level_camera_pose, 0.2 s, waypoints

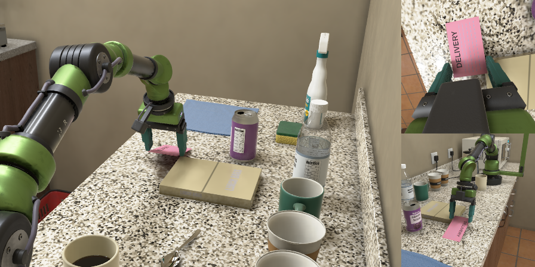R -69 476 1036, 9 95 31, 96 0 -27, 76. Camera 521, 1 39 92, 100 -3 0
R483619509509595531596500473076

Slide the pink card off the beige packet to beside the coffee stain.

R480620512509594533596500473075
